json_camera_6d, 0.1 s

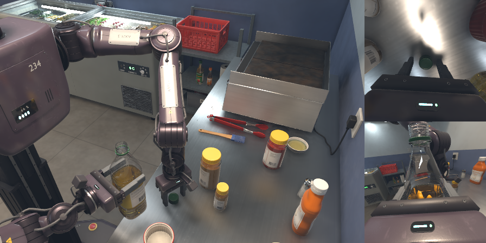R -145 139 768, 69 -45 57, 73 43 -54, 78. L -28 259 927, -1 79 62, -82 35 -45, 61. Camera 1693, 1 -79 -62
{"right": {"position": [-0.145, 0.139, 0.768], "rotation": [0.006, -0.785, -0.619, 0.725, 0.430, -0.538], "gripper": 0.078}, "left": {"position": [-0.028, 0.259, 0.927], "rotation": [0.574, 0.510, -0.641, -0.819, 0.351, -0.454], "gripper": 0.061}}

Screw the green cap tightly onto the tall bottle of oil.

{"right": {"position": [-0.146, 0.138, 0.767], "rotation": [0.005, -0.785, -0.620, 0.725, 0.430, -0.538], "gripper": 0.073}, "left": {"position": [-0.029, 0.259, 0.927], "rotation": [0.574, 0.510, -0.641, -0.819, 0.351, -0.454], "gripper": 0.061}}
